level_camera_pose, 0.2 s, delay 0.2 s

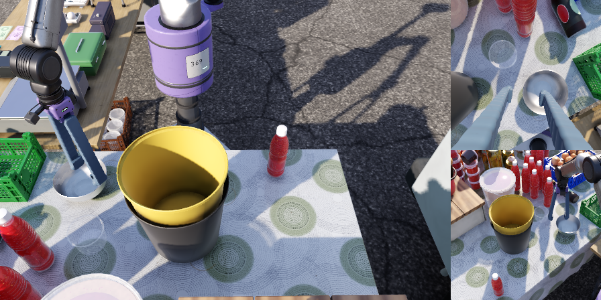R -454 916 722, 0 100 0, -81 0 58, 85. Camera 1086, 0 75 66, 100 0 0
R386729431500600500419500558085

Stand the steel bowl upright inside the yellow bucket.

R388739430500600499419500558090
